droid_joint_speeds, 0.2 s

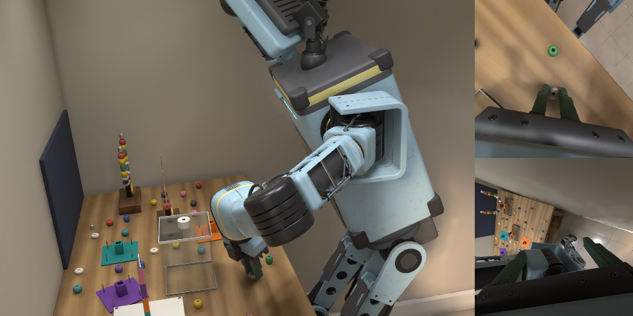R joints 162 -2 26 125 23 110 79, 31 -380 483, 35 -1 -94, -77 -57 -28, 110. L joints 110 53 -119 131 -97 62 113, 290 197 21, -21 -15 -97, -60 80 0, 22. Torso joints 451. Base. Camera 388 1282 765, -7 -93 -37, -99 10 -6

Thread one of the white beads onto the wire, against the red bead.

[0.01, 0.00, 0.00, -0.01, 0.00, 0.00, 0.00, 0.00, 0.31, 0.06, 0.18, 0.32, 0.31, 0.23, 0.22, 1.00, -0.002, 0.000, 0.000, 0.00]
